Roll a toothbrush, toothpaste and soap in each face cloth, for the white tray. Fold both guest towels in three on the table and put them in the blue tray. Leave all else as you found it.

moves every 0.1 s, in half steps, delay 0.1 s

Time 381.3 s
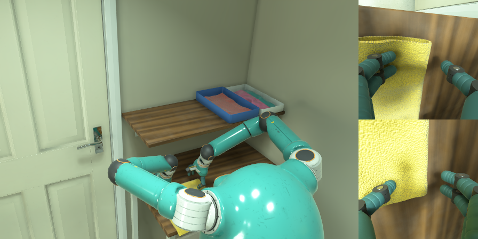C526 R531748590482592534455462581066t500458645i512541647m488541647e605656575 L488748568482592534455461581066t500543646i512459646m488459646e456667492

R495506513 L494504510
hold
Rt500499501
Li500499500m500499500
L497504501
R503506499 L499504497
R506506494t500499500 L504504493
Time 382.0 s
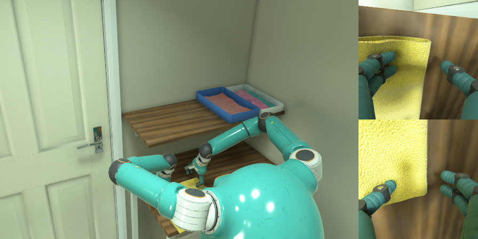C526 R530748593482592534455462581066t500458646i512541647m488541647e604656575 L487748569482592534455461581066t500543646i512459647m488459647e456667493

R508506491 L506504490
R509506489t500497500 L505502487m500498500
R510504487 L505502487i500497500
R508502486t500495500e502492501 L505502487m500497500
R506494490t500494500 L503492490i500496500e498486499
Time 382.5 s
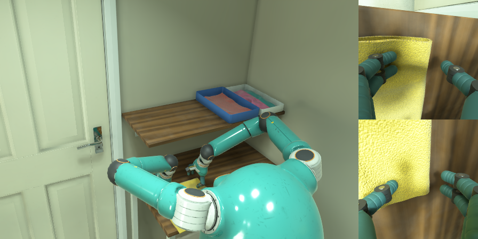C526 R531748591482592535455461580063t500461646i512541647m488541647e606656575 L488748567482592535455461580065t500543646i512461647m488460647e455667492

R506480490t500494500 L503480490m500497500
R518468478507500504500t500495500 L512468477507500504500m500497500
R530470462512500507500t500499500 L520468454512500507500i500501500m500499500
R532480454515500506500t500502500 L525478447514500508500m500501500
R530490453515500506500 L523492451512500507500
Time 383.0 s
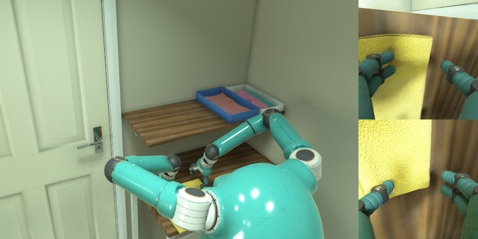C526 R534744586480590537456457579069t500455646i512541647m488541647e610652576 L490743563480590538456457579068t500543646i512457647m488458647e453663489

R529498455512500507500t500502500 L523500451512500507500
R527500458510500506500e506506501 L522498455510500506500
R516500473t500501500e499502502 L515498471508500502500
hold
R500502500
